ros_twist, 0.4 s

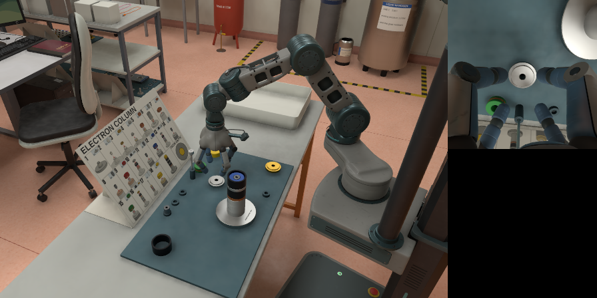R 507 179 94, -1 0 -100, 38 93 -1, 63, tips 0 -41 157, 41 0 157, 0 41 157, -41 0 158. Camera -106 949 890, 48 -64 -59, -80 -60 0

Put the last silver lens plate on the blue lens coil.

twist: {linear: {x: -0.001, y: 0.001, z: -0.048}, angular: {x: 0.00, y: 0.00, z: 0.00}}
gripper: {position: 0.063}
thumb: {thumb_x: 0.000, thumb_y: 0.000, thumb_z: 0.000}
index: {index_x: 0.000, index_y: 0.000, index_z: 0.000}
middle: {middle_x: 0.000, middle_y: 0.000, middle_z: 0.000}
ring: {ring_x: 0.000, ring_y: 0.000, ring_z: 0.000}
